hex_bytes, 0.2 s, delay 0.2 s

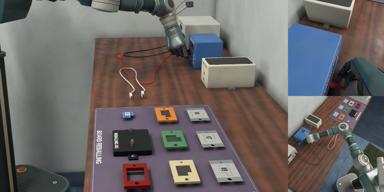R 177 503 1800, 43 84 35, 3 37 -93, 3, tips 14 34 105, 18 59 109, 6 45 63, -10 43 56, -22 42 51. Base. Camera 536, 0 35 94, 100 0 0

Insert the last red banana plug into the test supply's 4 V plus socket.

8157ED73A800800800E457FF8118008008008008008088278017DE84180C7F18357FE804800
